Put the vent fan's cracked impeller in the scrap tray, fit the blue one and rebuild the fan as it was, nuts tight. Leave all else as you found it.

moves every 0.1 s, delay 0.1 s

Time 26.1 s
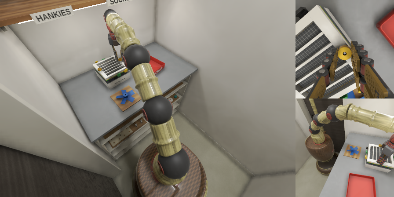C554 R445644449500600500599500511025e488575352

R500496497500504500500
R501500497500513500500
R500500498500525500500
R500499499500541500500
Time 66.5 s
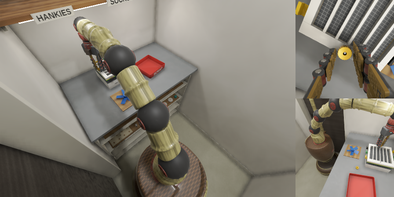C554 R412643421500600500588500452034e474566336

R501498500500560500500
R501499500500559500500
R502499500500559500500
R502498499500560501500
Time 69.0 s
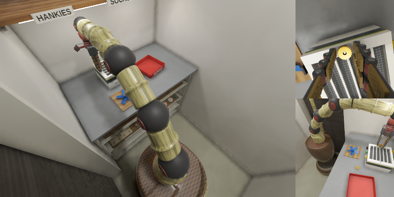C554 R412643421500600500456500590034e475566336

R501498500501499500500
R501498500501498500500
R501498500500496500500
R501498500500487500500
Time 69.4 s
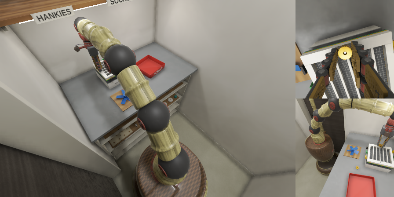C554 R412643421500600500454500589026e475566336

R501498500500475500500
R501498500501459500500
R501498500501448500500
R501498500501442500500
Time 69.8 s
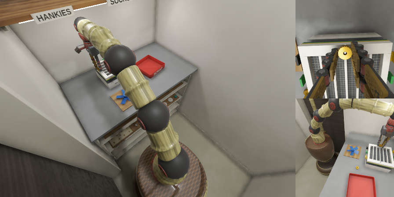C554 R412643421500600500422500563025e475566336

R501498500500441500500
R501498500500440500500
R501498500500440500500
R501498499500440500500
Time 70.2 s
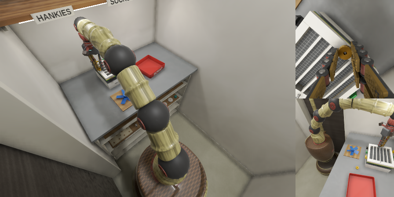C554 R412643422500600500401500486025e475566336

R501498499501440500500
R501498499501440500500
R501498499501440500500
R502498499500440499500
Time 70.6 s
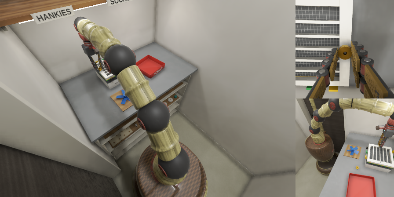C554 R412643422499600500444500417025e475566336

R502498499501440499500
R502498499501441499500
R502498499501441500500
R502497499501440500500
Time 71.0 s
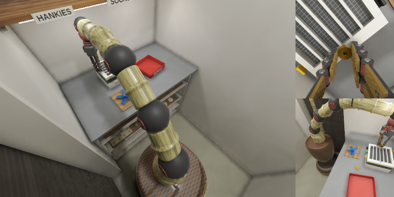C554 R412643421500600500523500403025e475566336

R502497499501440500500
R502497499501440499500
R502496499501440500500
R502496499501440500500
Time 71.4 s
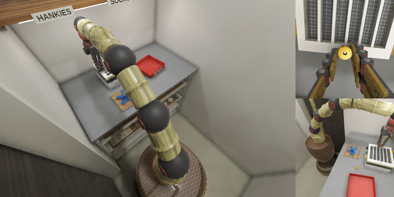C554 R412643421500600500588500452025e475566336

R502495500501442500500
R502495500501452500500
R502495500501464500500
R502495500501480500500
